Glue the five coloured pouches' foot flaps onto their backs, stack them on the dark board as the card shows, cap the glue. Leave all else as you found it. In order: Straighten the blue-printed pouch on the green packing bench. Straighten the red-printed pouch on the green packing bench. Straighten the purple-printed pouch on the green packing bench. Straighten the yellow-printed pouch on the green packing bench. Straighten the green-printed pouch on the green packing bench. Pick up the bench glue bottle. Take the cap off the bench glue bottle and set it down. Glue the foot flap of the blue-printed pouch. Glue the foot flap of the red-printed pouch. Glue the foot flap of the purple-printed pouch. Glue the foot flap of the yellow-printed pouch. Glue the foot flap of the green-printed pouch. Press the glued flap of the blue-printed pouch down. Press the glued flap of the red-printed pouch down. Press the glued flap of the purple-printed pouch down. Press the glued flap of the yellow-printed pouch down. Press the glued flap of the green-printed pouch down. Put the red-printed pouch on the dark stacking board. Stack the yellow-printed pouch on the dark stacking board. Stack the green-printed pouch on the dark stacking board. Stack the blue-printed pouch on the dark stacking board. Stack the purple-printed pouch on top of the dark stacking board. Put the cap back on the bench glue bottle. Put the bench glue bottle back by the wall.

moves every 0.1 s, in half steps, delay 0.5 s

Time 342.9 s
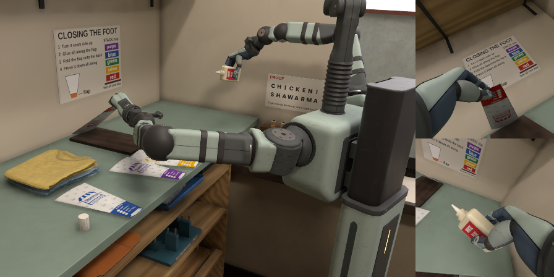C520 R522571630471591471429500571023t513518605i518554606m503553606r489552603e618527591 L426596576454545576550584480000t513466606i514455606m505464559r492466553e477584468

L517550494493500485500
L514542495495500486500i501507498
L508524497497500492500t500496499i501504499m500500501r500500501
Lt500502499i500499499m500500502r500500502
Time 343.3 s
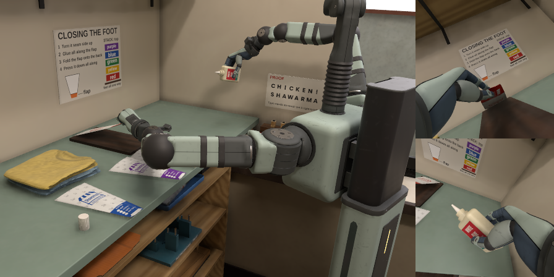C520 R522571630471591471429500571023t513518605i518554606m503553606r489552603e618527591 L433610573458552574557579477000t513465606i514455606m505464559r492466553e478588464

L502498500t500505499i500496499m500500503r500500503
Lt500506499i499495499
Lt500505499i499494498
L502498498
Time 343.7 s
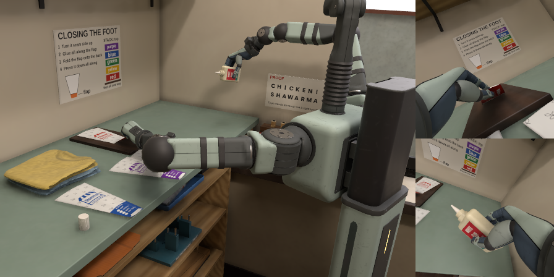C520 R522571630471591471429500571023t512517605i518554606m503553606r490552603e618527591 L436621572464559572565571474000t513465606i514454606m505464559r492466553e478590463

Lt500501500i500499500
Lt500499500i500500501
Li500501501
hold
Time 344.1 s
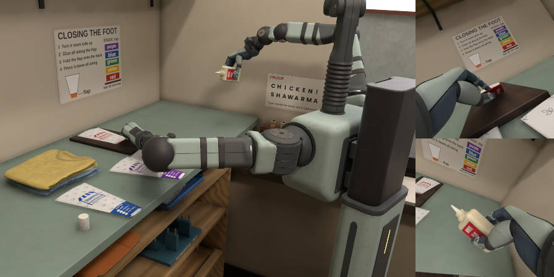C520 R522571630471591471429500571023t512517605i517554606m503553606r490552603e618527591 L436621572464560572566571474000t513471605i513452605m505464562r492466555e478590463

Lt500497499i500502499r500500499
Li500502499m500500498r500500498
Rt501515497i500493498 L502498500498500498500
L502498502495502487500t500499500m500500499
L500498502490502475500t500503501i500497501m500500501r500500501
L498500500487502469500t500505501i499495501r500500502
